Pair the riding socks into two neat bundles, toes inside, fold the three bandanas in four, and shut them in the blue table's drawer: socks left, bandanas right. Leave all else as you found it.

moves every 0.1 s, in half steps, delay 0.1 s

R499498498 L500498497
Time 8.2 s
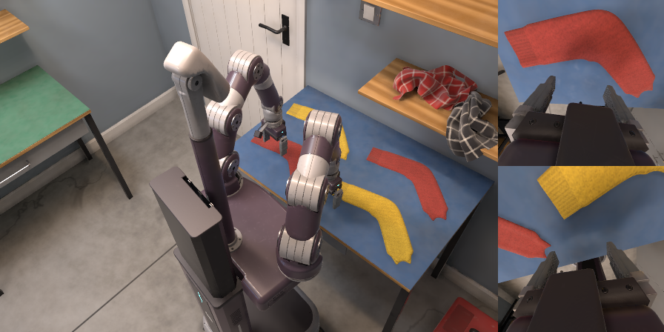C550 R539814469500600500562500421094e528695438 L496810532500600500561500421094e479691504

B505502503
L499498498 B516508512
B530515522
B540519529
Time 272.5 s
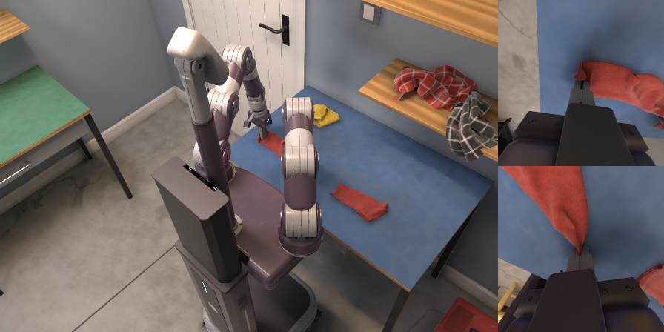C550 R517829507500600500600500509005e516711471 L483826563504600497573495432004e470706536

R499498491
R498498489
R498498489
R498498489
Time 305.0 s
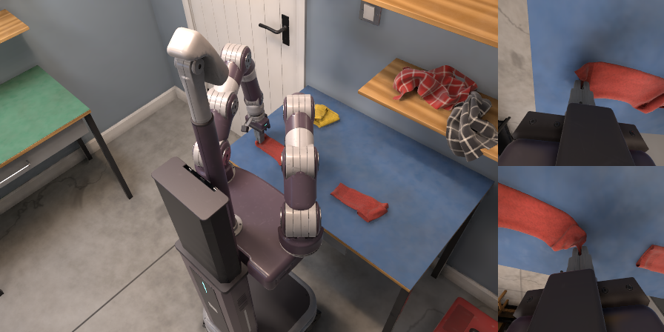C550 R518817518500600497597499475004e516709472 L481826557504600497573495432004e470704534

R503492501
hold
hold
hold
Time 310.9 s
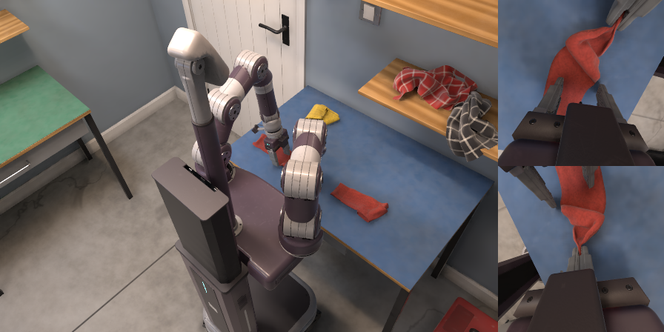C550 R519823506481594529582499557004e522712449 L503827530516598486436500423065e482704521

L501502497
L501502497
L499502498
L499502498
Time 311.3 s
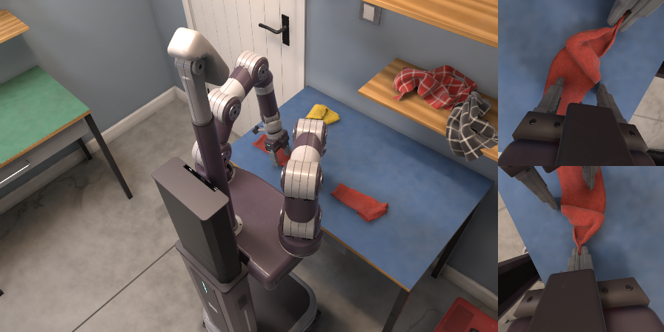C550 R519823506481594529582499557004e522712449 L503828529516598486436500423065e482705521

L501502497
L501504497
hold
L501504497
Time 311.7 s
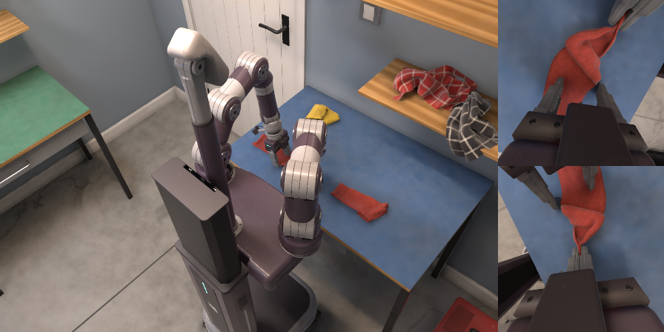C550 R519823506481594529582499557004e522712449 L503828530516598487436500423065e482705521

hold
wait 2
L501502497498500501491
hold
hold
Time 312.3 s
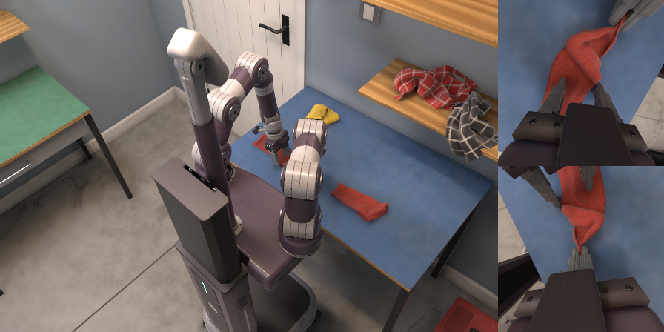C550 R519823506481594529582499557004e522712449 L503828530516598487436500423056e483705521

hold
L498502497500500500490
hold
L500504496
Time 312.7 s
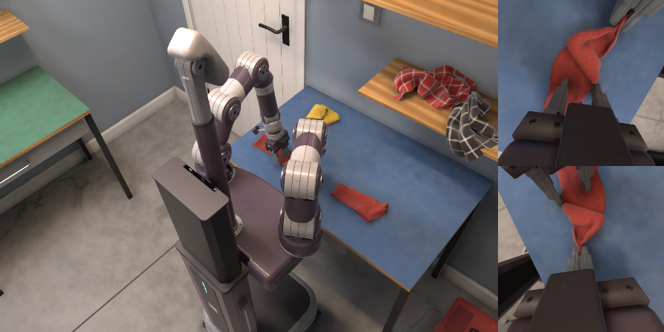C550 R519823506481594529582499557004e522712449 L503828530516598488436501423046e482705521

hold
L498502497498502501490
L498502497498502501490
hold
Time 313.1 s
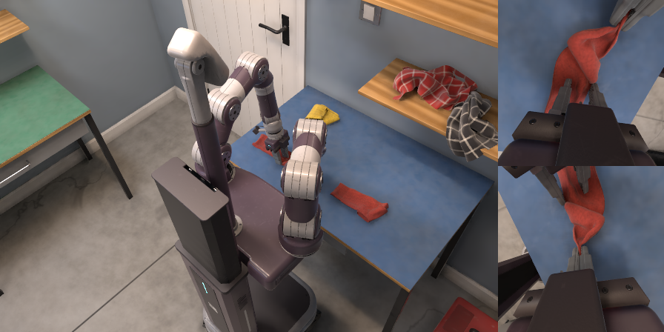C550 R519823506481594529582499557004e522712449 L503828530516598488435501424036e483705521

L499504494
L500504496498498501490
L500502496498498501490
hold
L497504495
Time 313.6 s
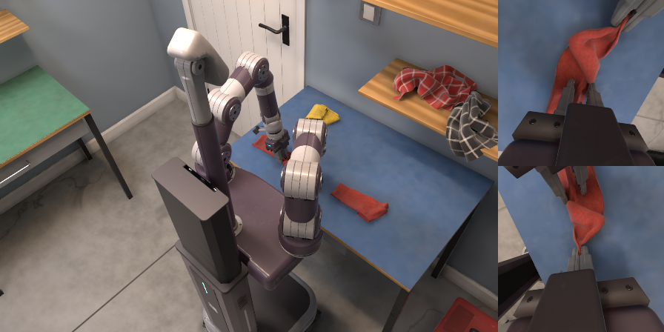C550 R519823506481594529582499557004e522712449 L503828530516598488436501423026e483705521

L497504495497500499490
L498504497497500499490
hold
hold
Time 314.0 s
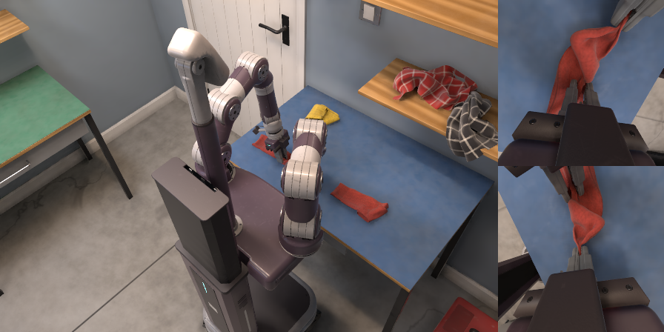C550 R519823506481594529582499557004e522712449 L503828530517598487436501423017e482705521

L499502494498500501492
L500502496
L498504497
hold
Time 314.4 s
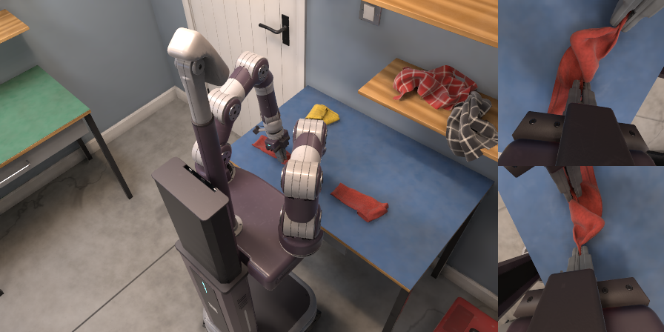C550 R519823506481594529582499557004e522712449 L504828530516598487436501423008e482705521

L498504497500500500495
L499502498
hold
hold
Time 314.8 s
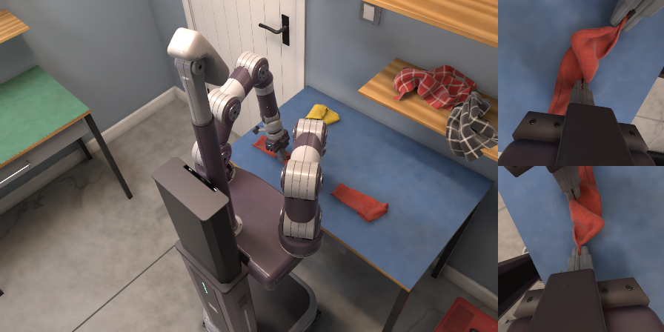C550 R519823506481594529582499557004e522712449 L503828530517598487436501423003e482705521

L501504497
hold
L499502498
L499502498498500501500
hold
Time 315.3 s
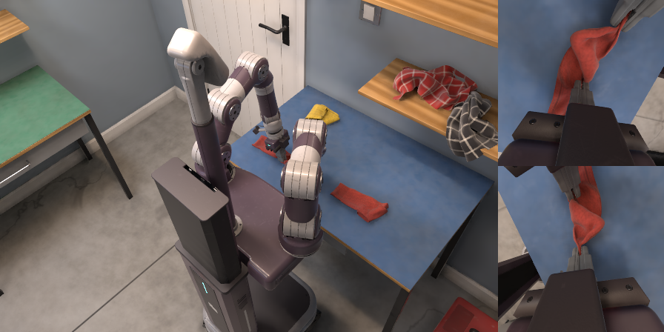C550 R519823506481594529582499557004e522712449 L503828530516598487436500423003e483705522

hold
hold
R498496501501496502500 L500498496498502497500
R496492505501492502500 L499494494494504494500
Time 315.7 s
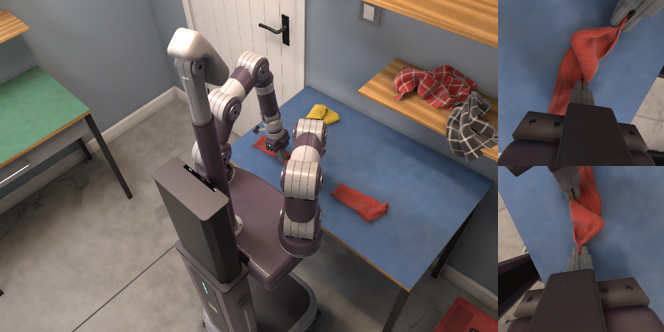C550 R519823506480594529581499558004e522713449 L503828530517598486435500424003e482705522

R496492505501490502500 L498490492493506492500
R495492503501488502500 L498488492493506492500
R494492506501488502500 L498486489492506491500
R494492506501488502500 L498486489492506491500
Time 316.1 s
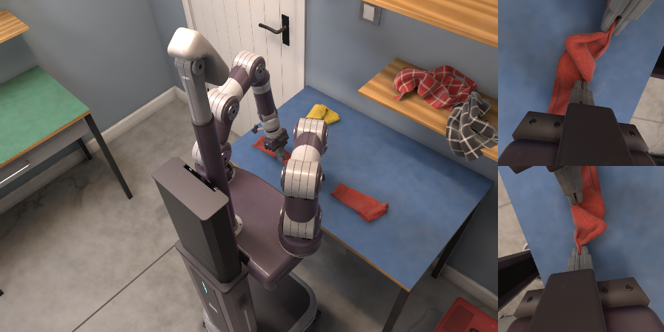C550 R518822507477593528577500564004e522713450 L503826528522595480432500427003e479705522

R494492506502488503500 L498488492493506492500
R493492504501490502500 L498490492494504494500
R493492504501492502500 L499488491494504494500
R493492504501494502500 L499488491495504496500
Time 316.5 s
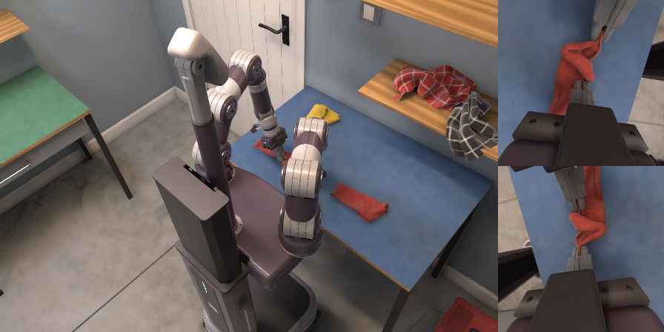C550 R516820509473593526572501570004e523713451 L503823527526593475430501429003e477704523

R495494503 L498492489
R495494503 L500492488
R495492503 L502492487
R495492503 L503492489
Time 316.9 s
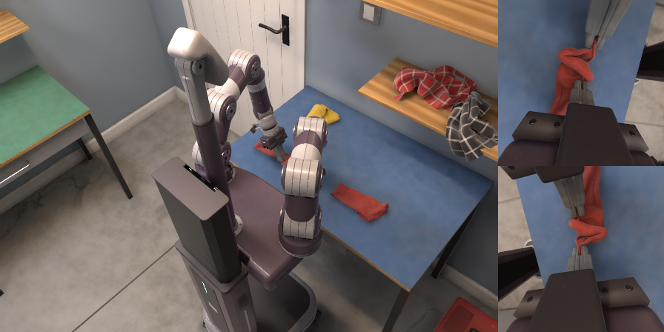C550 R515819510473593526571501571004e522712451 L503822525527593474429500430003e476703521

R495494503 L503494489
R495494503 L503494489
R497494502 L503494489
R498494501 L503494489
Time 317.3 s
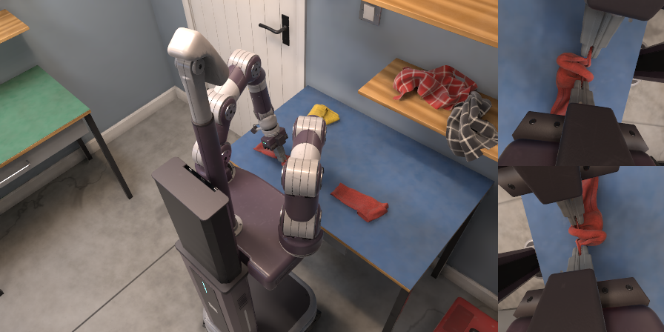C550 R514819511473593526571501571004e522712452 L504821523526593474429500430003e477702520

R498496501 L502496492
hold
hold
hold
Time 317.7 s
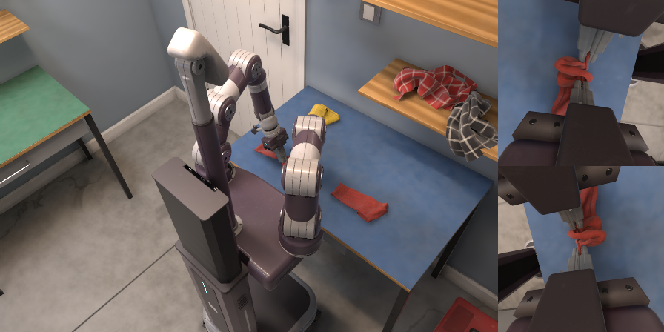C550 R514818511473593526571501570004e522712452 L504821522527593474429500430003e477701519

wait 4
R500494496 L499494498
R500492496 L499492498
R501490497 L499490498
R501490497 L499490498
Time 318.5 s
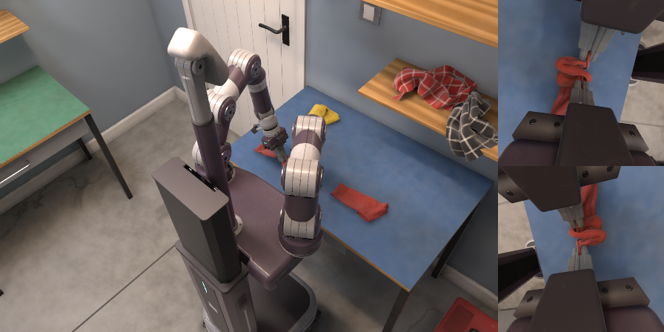C550 R514817511473593526571501570004e522711451 L504819522527593474429500430003e476700519

R501490497 L497490499
R501490497 L497492499
L499494498
hold
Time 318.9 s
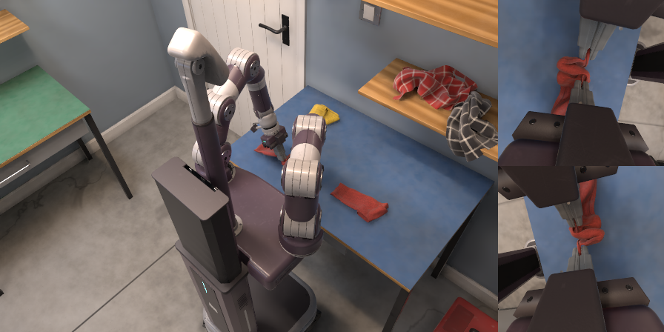C550 R514816511473593526571501570004e521710451 L503818523526593474429500430003e476699518

hold
hold
R501492497 L499494498
R501490497 L499490498
R500490496 L499490498
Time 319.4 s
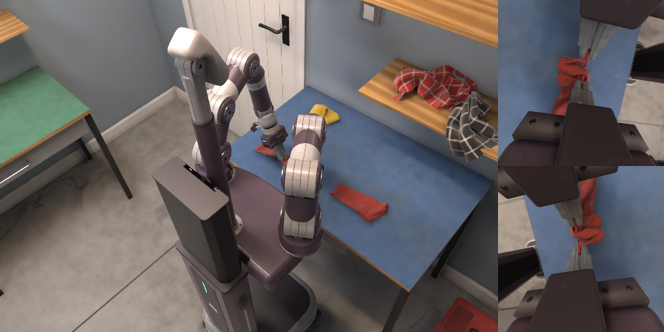C550 R514816511473593526571501570004e521710451 L503817523527593474429500430003e475698518

R500488496 L499490498
R501488497 L497488499
R501488497 L497488499
hold
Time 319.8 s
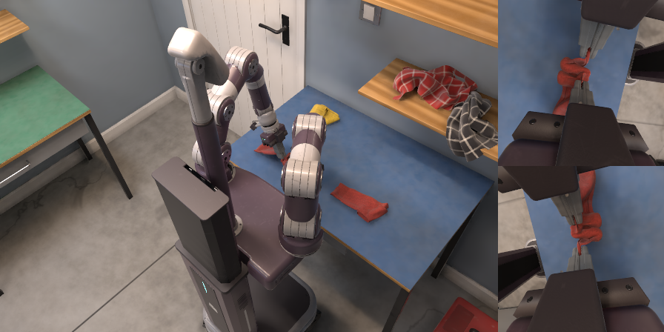C550 R514815511473593526571501570004e521709450 L503815523527593474429500430003e474697517

R501490497
hold
hold
R501490497 L499494498
L499490498
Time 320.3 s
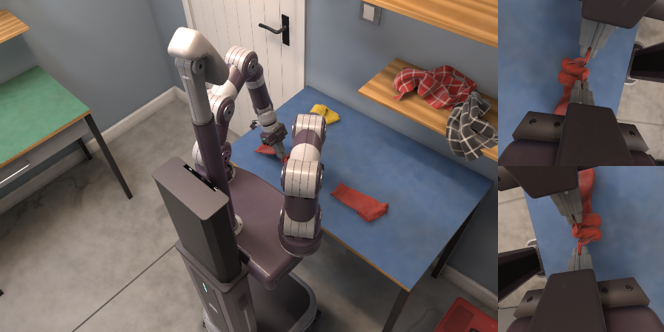C550 R514815511473593526571501570004e521709450 L503815523526593474429500430003e474696517

R502488496 L499488498
L499488498
R501488497 L499488498
R500488496 L499488498
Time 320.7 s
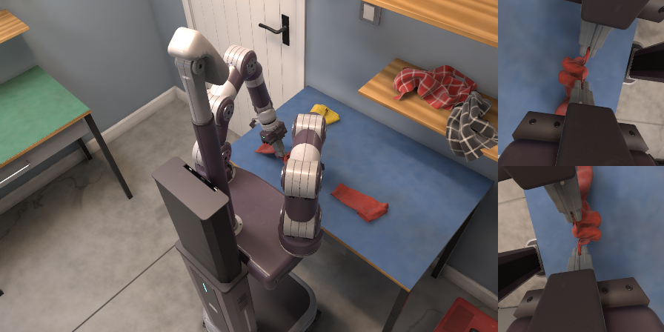C550 R515814511473593526571501570004e521709450 L503812524526593474429500430003e473695516

hold
hold
hold
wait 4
R502488496 L499494498
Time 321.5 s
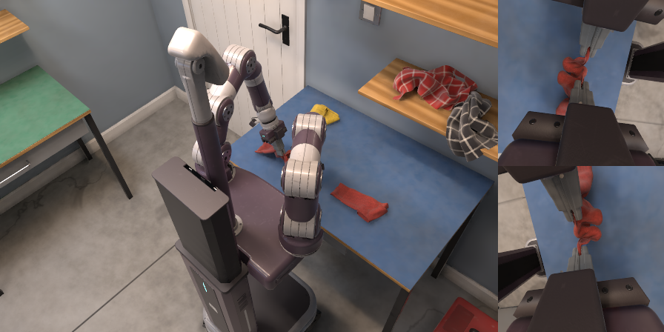C550 R515814510473593526571501570004e521709450 L503812524526593474429500430003e473694516

L497490499
L497488499
L499488498
R500488496 L499488498
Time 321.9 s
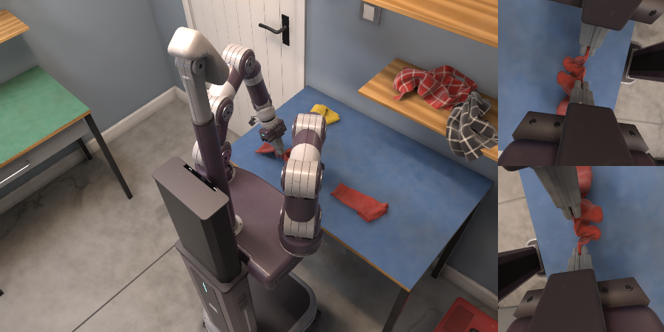C550 R515814510473593526571501570004e521708450 L502810524526593474429500430003e472693515

L499488498
R501488497
hold
hold
hold
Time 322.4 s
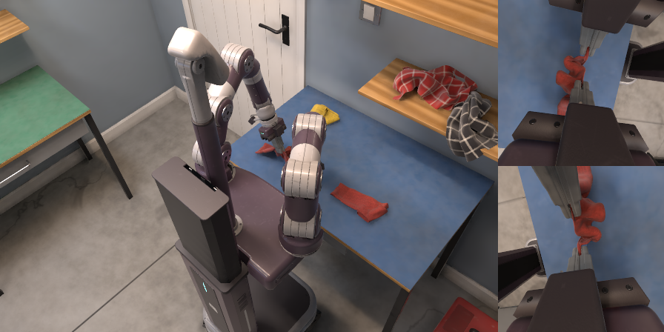C550 R515814511474593526571501570004e521708450 L502809524526593474429500430003e472692515

L498492497
L499488498
R501486495 L499488498
L499488498
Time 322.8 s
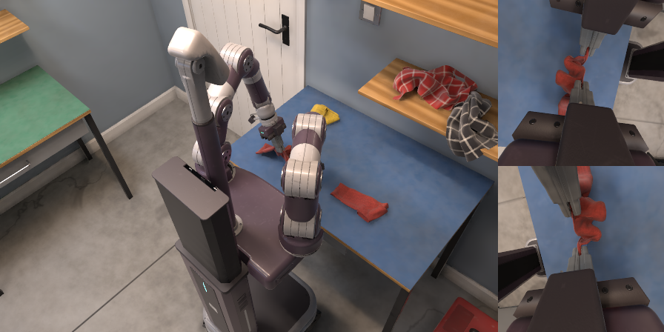C550 R515814510474593526571501570004e521708450 L502807525526593474429500430003e471691514

L497486499
L497488499
hold
L500494496
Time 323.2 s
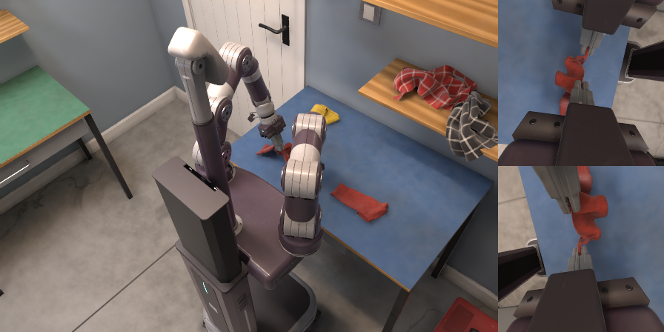C550 R515814510474593526571501570004e521708450 L502806525526593474429500430003e470690513

hold
hold
L499496498
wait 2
L498492497
R501486497 L498490497
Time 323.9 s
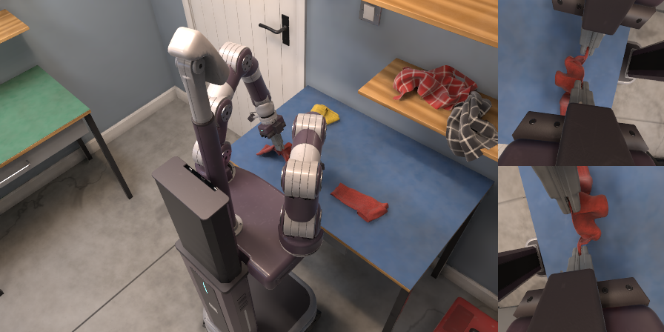C550 R515814510474593526571501570004e521708450 L502806525526593474429500430003e470690513

L499488498
R502486496 L497488499
L497488499
R501484495 L499488498
